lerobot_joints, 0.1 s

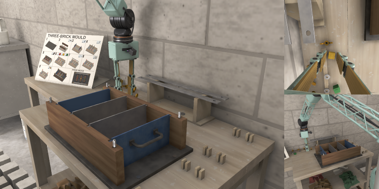R joints -15 56 76 0 48 122, 940 242 34, 0 0 -100, -96 29 0, 40. Torso joints 159. Base. Camera 164 -610 448, 68 65 -35, 69 -73 -2
{"j1.pos": -14.9, "j2.pos": 56.5, "j3.pos": 76.2, "j4.pos": 0.0, "j5.pos": 47.6, "j6.pos": 122.0, "grip.pos": 23, "t1.pos": 158.6, "forward.pos": 0.0, "left.pos": 0.0, "turn_left.pos": 0.0}

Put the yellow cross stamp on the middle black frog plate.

{"j1.pos": -14.9, "j2.pos": 56.5, "j3.pos": 76.1, "j4.pos": 0.0, "j5.pos": 47.6, "j6.pos": 122.0, "grip.pos": 9, "t1.pos": 158.6, "forward.pos": -0.1, "left.pos": 0.0, "turn_left.pos": 0.0}
